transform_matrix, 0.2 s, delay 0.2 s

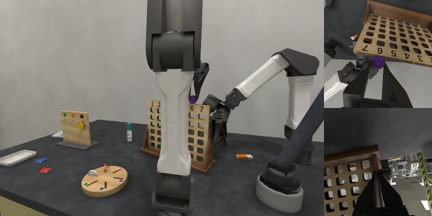R 217 25 59, -37 80 -48, -91 -42 0, 8. L 268 78 260, 20 -47 -86, 92 40 -1, 31. Camera -186 465 317, 86 -49 -17, -49 -87 0
right matrix: 0.200 -0.906 -0.374 0.217 -0.433 -0.424 0.795 0.025 -0.879 0.003 -0.477 0.059; gripper: 0.008
left matrix: -0.350 0.916 0.196 0.268 0.788 0.401 -0.467 0.078 -0.506 -0.009 -0.862 0.260; gripper: 0.031

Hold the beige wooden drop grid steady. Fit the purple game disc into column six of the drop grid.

right matrix: 0.197 -0.906 -0.375 0.217 -0.434 -0.423 0.795 0.025 -0.879 0.005 -0.476 0.059; gripper: 0.000
left matrix: -0.349 0.916 0.198 0.268 0.784 0.401 -0.474 0.078 -0.513 -0.010 -0.858 0.252; gripper: 0.027
